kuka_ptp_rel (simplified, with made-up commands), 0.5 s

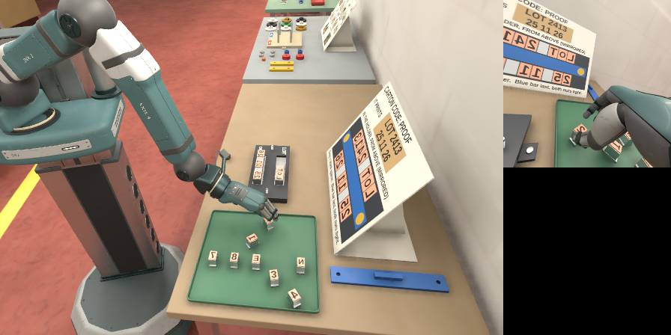R joints -62 56 105 -38 28, 336 572 51, -7 46 -89, 75 61 25, 19, tips 15 23 124, 16 70 126, 6 44 74. Torso joints 765. Base. Camera 885 461 671, -77 11 -63, 18 98 -5

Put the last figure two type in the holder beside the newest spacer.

PTP_REL {A1 0.72, A2 2.56, A3 -0.21, A4 -1.23, A5 26.45}
GRIP(18.4)
